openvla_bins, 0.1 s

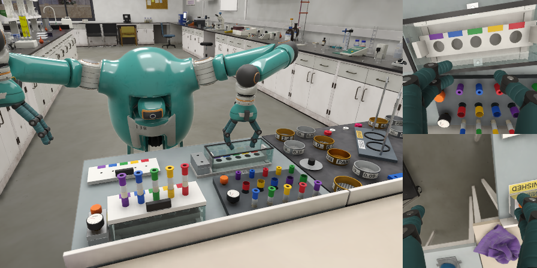R -457 12 668, 0 91 41, 99 -6 14, 126, tips 0 -75 146, 12 74 147, -12 74 147. L 134 33 938, -4 91 42, 99 -2 13, 58, tips 0 44 146, 12 -33 147, -12 -31 147. Camera 527, 1 -91 -41

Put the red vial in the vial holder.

128 128 128 128 128 128 255 128 128 128 128 128 128 128 128 128 128 131 122 128 136 132 79 128 125 128 128 131 128 128 130 128
